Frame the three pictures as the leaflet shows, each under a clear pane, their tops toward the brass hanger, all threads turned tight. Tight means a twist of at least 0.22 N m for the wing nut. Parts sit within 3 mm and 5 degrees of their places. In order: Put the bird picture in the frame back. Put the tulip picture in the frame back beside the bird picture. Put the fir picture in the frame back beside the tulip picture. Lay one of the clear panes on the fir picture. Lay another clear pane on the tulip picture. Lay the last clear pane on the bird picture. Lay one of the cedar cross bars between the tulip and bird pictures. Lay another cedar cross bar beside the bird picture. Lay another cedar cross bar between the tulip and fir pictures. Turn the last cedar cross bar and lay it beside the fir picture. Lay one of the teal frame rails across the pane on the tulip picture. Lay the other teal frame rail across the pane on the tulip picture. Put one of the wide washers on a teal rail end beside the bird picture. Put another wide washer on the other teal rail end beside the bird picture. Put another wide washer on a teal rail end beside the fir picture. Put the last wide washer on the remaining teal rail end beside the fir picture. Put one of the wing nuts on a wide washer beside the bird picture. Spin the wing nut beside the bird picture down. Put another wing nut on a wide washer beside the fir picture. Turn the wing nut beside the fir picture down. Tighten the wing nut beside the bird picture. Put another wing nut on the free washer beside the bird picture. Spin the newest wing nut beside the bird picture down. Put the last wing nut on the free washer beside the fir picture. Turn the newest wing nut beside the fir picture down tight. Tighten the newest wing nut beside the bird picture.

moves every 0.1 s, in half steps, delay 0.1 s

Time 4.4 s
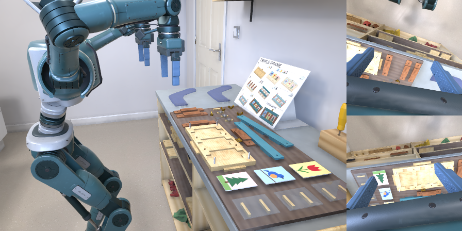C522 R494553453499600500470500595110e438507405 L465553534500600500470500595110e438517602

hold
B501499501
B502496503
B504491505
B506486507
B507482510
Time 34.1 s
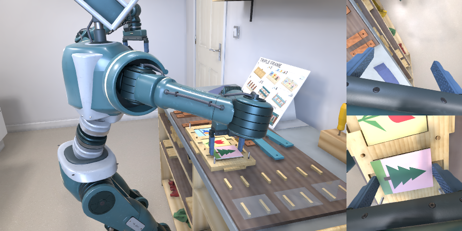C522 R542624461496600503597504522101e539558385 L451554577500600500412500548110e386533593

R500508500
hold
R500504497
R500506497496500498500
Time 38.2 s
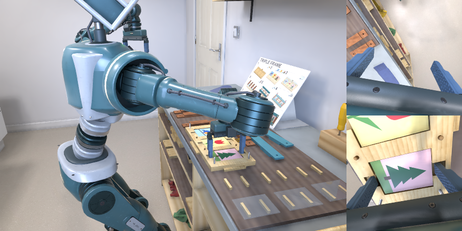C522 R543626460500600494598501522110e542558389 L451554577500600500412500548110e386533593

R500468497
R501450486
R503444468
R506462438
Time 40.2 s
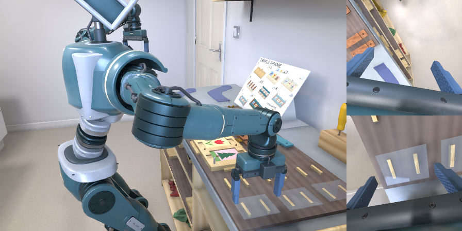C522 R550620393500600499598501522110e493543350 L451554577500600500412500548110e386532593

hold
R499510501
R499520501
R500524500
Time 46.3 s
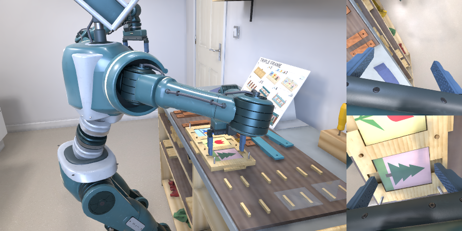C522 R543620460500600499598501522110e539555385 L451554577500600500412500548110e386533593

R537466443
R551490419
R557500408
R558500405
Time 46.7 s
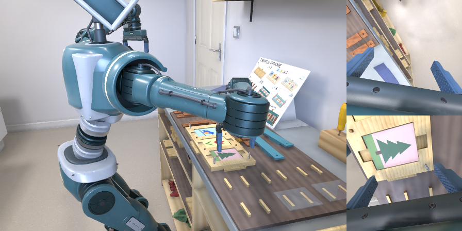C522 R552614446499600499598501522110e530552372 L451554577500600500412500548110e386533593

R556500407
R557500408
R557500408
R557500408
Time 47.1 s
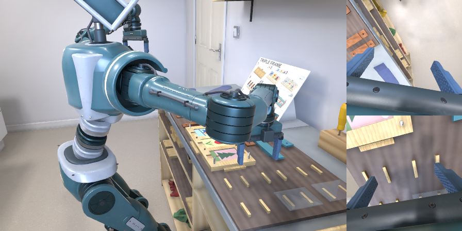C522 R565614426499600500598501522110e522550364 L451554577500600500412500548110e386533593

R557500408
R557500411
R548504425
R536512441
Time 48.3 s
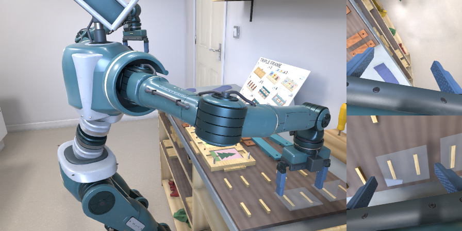C522 R582621400499600499598501522110e519549362 L451554577500600500412500548110e386533593

R501526501
R501526501
R500520500501498499500
R500514500
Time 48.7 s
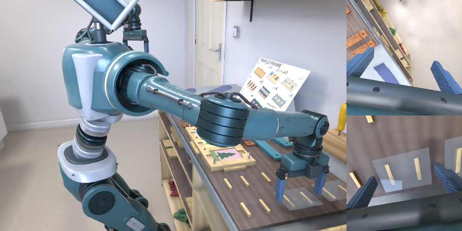C522 R582626400500600500597501522110e520550363 L451554577500600500412500548110e386533593

R500508500
R500504500
hold
R499500499500500500483
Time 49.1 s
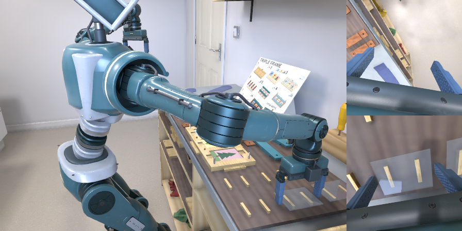C522 R582627400500600500597500523110e520550363 L451554577500600500412500548110e386533593

hold
R500500500
hold
hold
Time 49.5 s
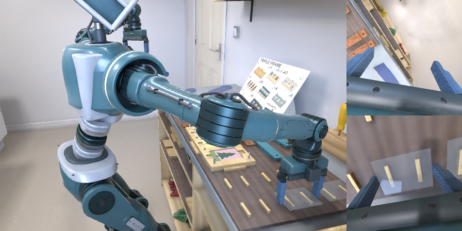C522 R582627400500600500597500523101e520550363 L451554577500600500412500548110e386533593

hold
R500500500500500500490
hold
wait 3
R500482500
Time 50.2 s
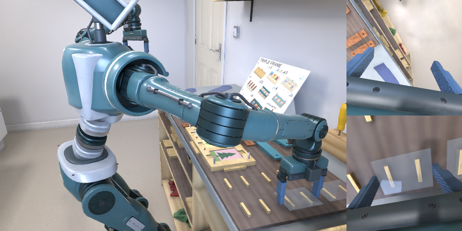C522 R582627400500600500597500523101e520550363 L451554577500600500412500548110e386533593

R500464503
R492446518
R480440537
R468458563
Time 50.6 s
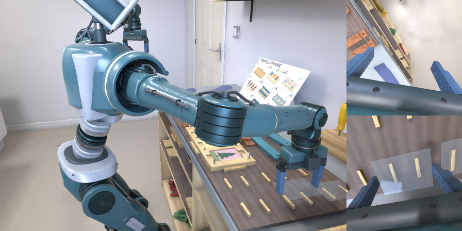C522 R580617404500600500597500523101e519549362 L451554577500600500412500548110e386533593

R457482587500502503500
R452496597
R451500598503500503500
R451500598e532504527 Le500502500
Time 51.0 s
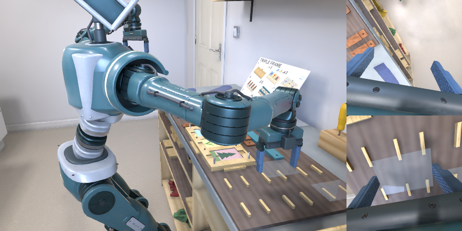C522 R569614424499600500598501522101e523551365 L451554577500600500412500548110e386533593

R451500598e539502535
R452498599501500501500e544504541
R449502599
R451500598
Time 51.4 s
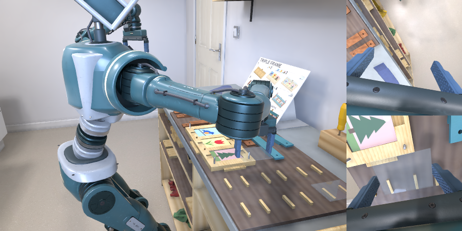C522 R558614446498600501598502522101e533552375 L451554577500600500412500548110e386533593

R451500598503500503500
R451500598
R451500598
R451500598503498500500e542506586
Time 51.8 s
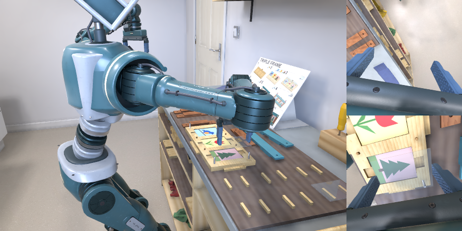C522 R547614467497600501598503522101e543555391 L451554577500600500412500548110e386533593

R451504595
R460518579501500501500
R471534558
R486540529
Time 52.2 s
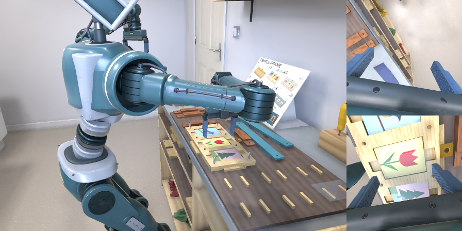C522 R538618484496600502597503522101e549558408 L451554577500600500412500548110e386533593

R495536510
R500522500
hold
hold
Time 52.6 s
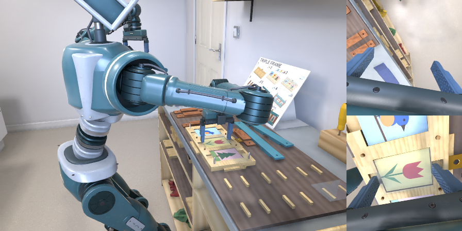C522 R537623485496600502597503522101e549560410 L451554577500600500412500548110e386533593

hold
R500504500501500501500
R500508500503500500500
R501506499
R501504499
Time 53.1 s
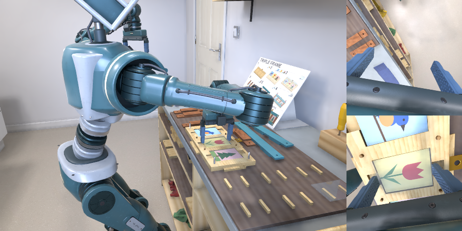C522 R537624485496600504597503522101e549561409 L451554577500600500412500548110e386533593

hold
R501502499
R501502499497500497500
R500504500496500496500
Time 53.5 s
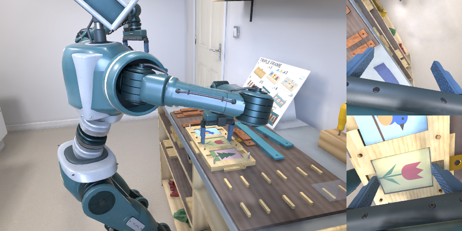C522 R537625485497600503597502522101e549561409 L451554577500600500412500548110e386533593

R500504500496500496500
R500504500495500497500
hold
hold
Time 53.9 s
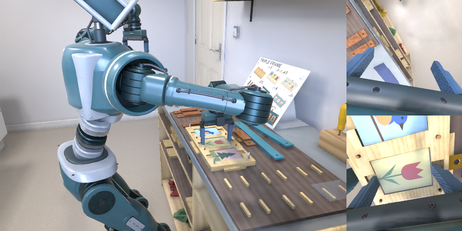C522 R537625485501600500598499522101e549561411 L451554577500600500412500548110e386533593

hold
R500500500503500503500
R499494501504500504500
R499492501503500506500
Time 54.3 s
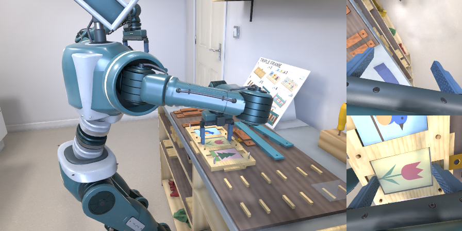C522 R537625485499600502598501522101e549561410 L451554577500600500412500548110e386533593

R499490501504500504500
hold
hold
hold
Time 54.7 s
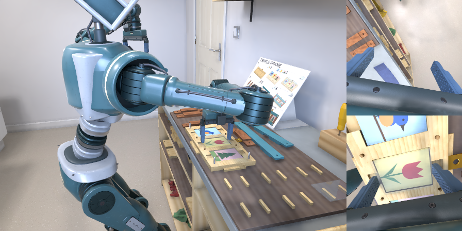C522 R537623485497600503598503522101e549560409 L451554577500600500412500548110e386533593

R500502500
R499504499501498501500
R499506499
R500504500500500500500
R503502500
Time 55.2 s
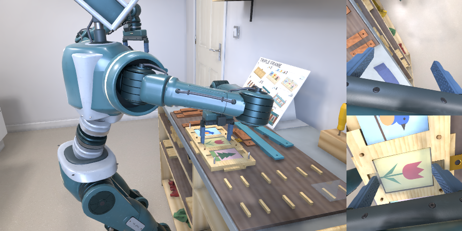C522 R537624485496600504597503523101e548561409 L451554577500600500412500548110e386533593

R501502499
R501502499497500497500
R500504500496500496500
R500502500496500496500
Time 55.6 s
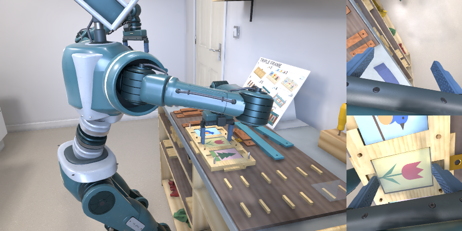C522 R537625485498600502597502522101e549561410 L451554577500600500412500548110e386533593

R500502500496500496500
hold
hold
hold
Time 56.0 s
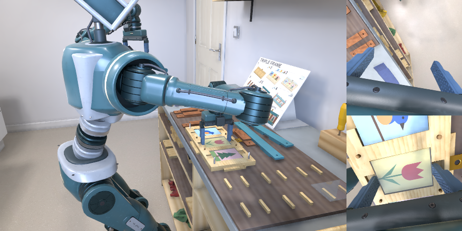C522 R537625485500600500597500522101e549561411 L451554577500600500412500548110e386533593

R500500500500500500510
hold
hold
hold
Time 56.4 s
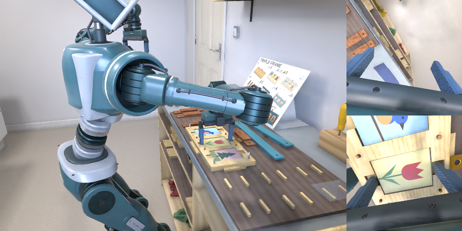C522 R537625485500600500597500522110e549561411 L451554577500600500412500548110e386533593

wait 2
R500484500
R501466499
R512452487
R526450472
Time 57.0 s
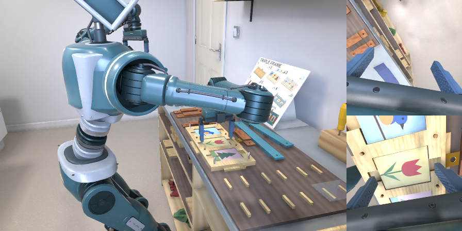C522 R538619484500600500597500523110e549558409 L451554577500600500412500548110e386533593

R547468450
R566490433
R575500422
R574500421e472488436
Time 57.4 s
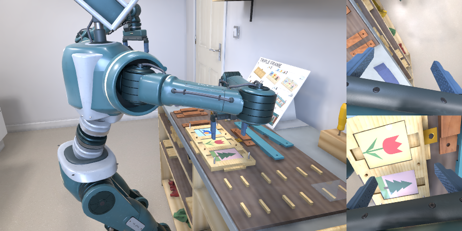C522 R552615470500600500597500522110e545555395 L451554577500600500412500548110e386533593

R574500421e473486446
R575500422e476488455
R575502422
R575500422
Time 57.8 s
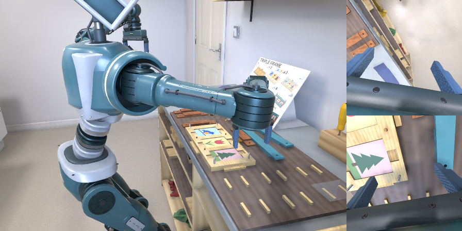C522 R568615454500600501597500523110e539553384 L451554577500600500412500548110e386533593

R574500421
R574500421
R575500422
R575500422
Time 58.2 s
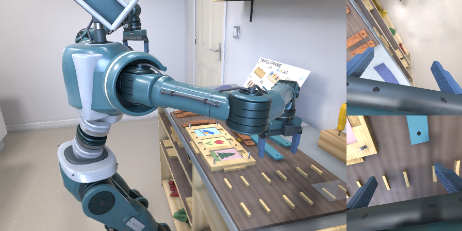C522 R585615436499600501597500522110e536552379 L451554577500600500412500548110e386533593

R572500422497500500500
R572500422
R574500423
R572500425
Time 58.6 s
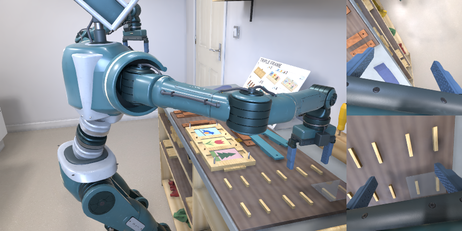C522 R602615419499600500597501522110e538553381 L451554577500600500412500548110e386533593

R563506436
R548512452
R527522473
R512530492e505502512
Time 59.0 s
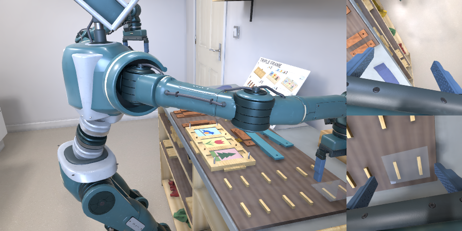C522 R612617408499600500597501523110e541555387 L451554577500600500412500548110e386533593

R503520500
R500506503
hold
R500500500
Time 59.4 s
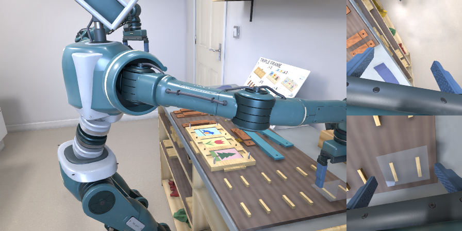C522 R613620408499600499597501523110e541554388 L451554577500600500412500548110e386533593

R500502500
R500510500
R501518501
R501522501
R500524500
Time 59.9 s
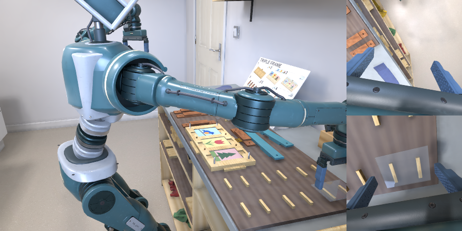C522 R613623409499600500597501523110e542556389 L451554577500600500412500548110e386533593

R500520500
R500516500
hold
R500502500
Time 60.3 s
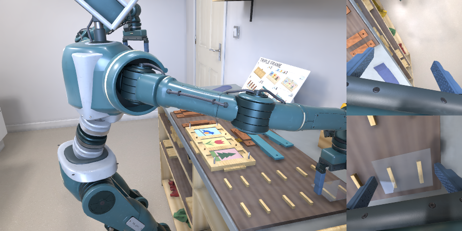C522 R613627408499600499597501522110e542557389 L451554577500600500412500548110e386533593

R500500500500500500483
hold
hold
hold
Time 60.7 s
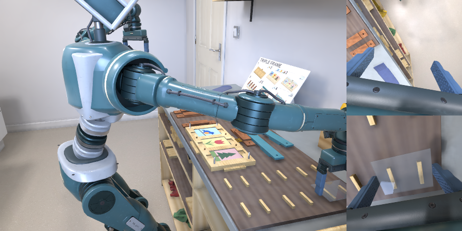C522 R613627408499600499597501522101e542557389 L451554577500600500412500548110e386533593

hold
hold
R500484500500500500490
R497464503
R489446515
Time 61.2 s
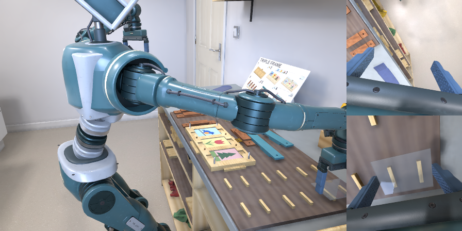C522 R613623409500600500597501523101e541556388 L451554577500600500412500548110e386533593

R477440531
R457460554501500501500
R441484575
R435496583
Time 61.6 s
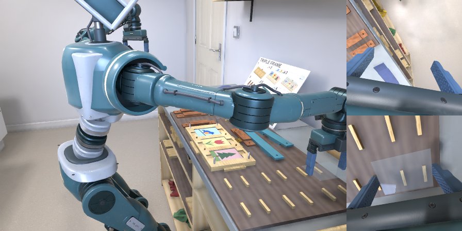C522 R604614420500600500597500523101e539552383 L451554577500600500412500548110e386533593

R434500586
R434502588503502503500
R434502588
R434500586
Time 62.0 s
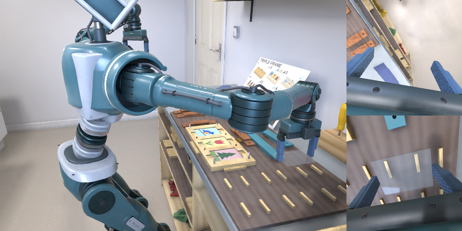C522 R589614439499600500598501522101e539553383 L451554577500600500412500548110e386533593

R434500586e516500524
R433500587501498501500e520496531
R434500586503500503500
R434500586
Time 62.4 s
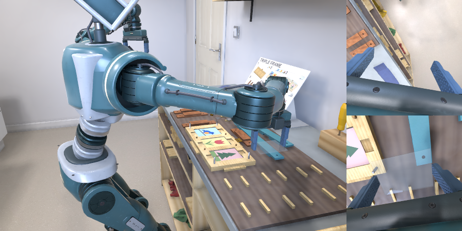C522 R574614457498600501598502522101e542553389 L451554577500600500412500548110e386533593

R434502586
R434500586501498501500
R434500586
R434500586501500501500
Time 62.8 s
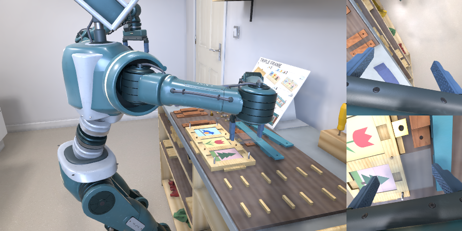C522 R559615476497600502597502522101e547555401 L451554577500600500412500548110e386533593

R434500586e520502571
R434498586501500501500
R434498586
R433500584501500501500
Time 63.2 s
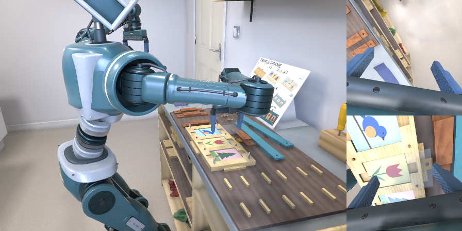C522 R544614494497600502597503522101e551556418 L451554577500600500412500548110e386533593

R436504581
R448518568501500501500
R463534549
R480540526
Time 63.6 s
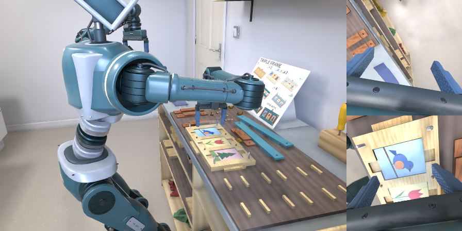C522 R532618509496600502597504522101e550559434 L451554577500600500412500548110e386533593

R494536508
R500520500
hold
hold
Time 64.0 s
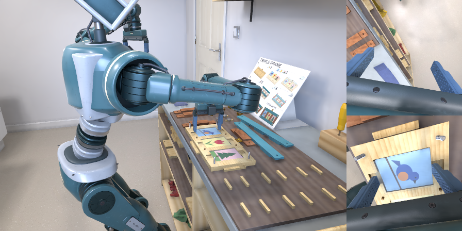C522 R531623510496600503597504522101e549562435 L451554577500600500412500548110e386533593

R500500500
hold
R500504500
R500506500
R500506500
R500504500
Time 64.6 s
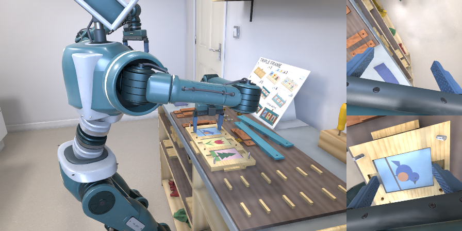C522 R531624510496600503597504522101e549562435 L451554577500600500412500548110e386533593

hold
R503502500
R503502500499500499500
R501502499496500496500
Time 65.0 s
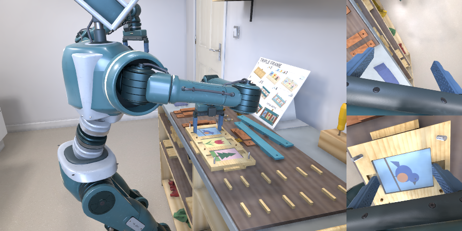C522 R532625510496600502597503522101e549563435 L451554577500600500412500548110e386533593

R500502500495500494500
R500502500496500496500
hold
hold
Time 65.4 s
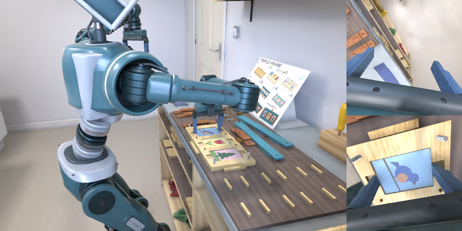C522 R532625510499600500598501522101e549562437 L451554577500600500412500548110e386533593

hold
R500500500500500500510
hold
hold
hold
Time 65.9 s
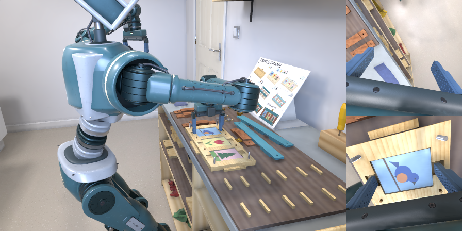C522 R532625510499600500598501522110e549562437 L451554577500600500412500548110e386533593

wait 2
R500484500
R500462500
R500432497
R499410487
